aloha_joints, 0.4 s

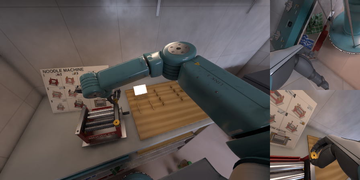R joints 105 3 -104 93 67 -100 128, 495 -12 970, 0 0 -100, 78 -63 0, 17, tips 5 32 123, 24 61 124, 6 66 126. L joints -55 20 0 110 0 -35 1, 25 336 610, -38 27 -89, -88 21 44, 96, tips 15 12 123, 21 -106 124, 4 -106 125. Torso joints 299. Base. Head -17 44. Camera 150 -25 1359, 69 -22 -69, -30 -95 0
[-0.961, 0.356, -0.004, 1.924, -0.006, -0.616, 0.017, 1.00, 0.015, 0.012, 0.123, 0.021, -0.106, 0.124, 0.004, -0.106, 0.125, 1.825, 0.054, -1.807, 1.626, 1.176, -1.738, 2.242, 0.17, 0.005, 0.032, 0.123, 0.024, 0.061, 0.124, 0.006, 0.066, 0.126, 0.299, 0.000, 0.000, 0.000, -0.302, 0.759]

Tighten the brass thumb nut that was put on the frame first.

[-0.959, 0.356, -0.005, 1.920, -0.006, -0.614, 0.016, 1.00, 0.015, 0.012, 0.123, 0.021, -0.106, 0.124, 0.004, -0.106, 0.125, 1.786, -0.039, -1.777, 1.439, 1.260, -1.870, 2.410, 0.02, 0.022, 0.062, 0.111, 0.021, 0.051, 0.121, 0.005, 0.046, 0.116, 0.299, 0.000, 0.000, 0.000, -0.302, 0.759]
